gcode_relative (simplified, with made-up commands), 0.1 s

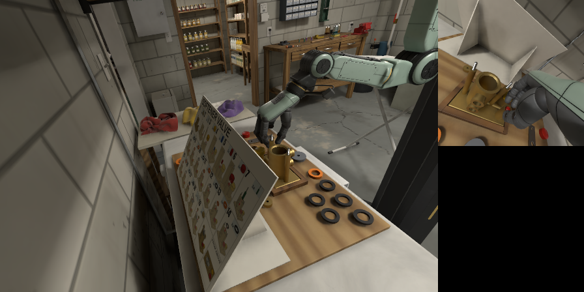R 481 168 101, 4 2 -100, 94 34 5, 17, tips 20 39 148, 31 75 150, 8 75 150, -13 48 80. Base. Camera 499 752 476, 24 -80 -55, -97 -20 -13

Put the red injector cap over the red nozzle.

G91 G1 X0.9 Y-1.1 Z8.0 A0.0 B0.0 C0.0 S17.3
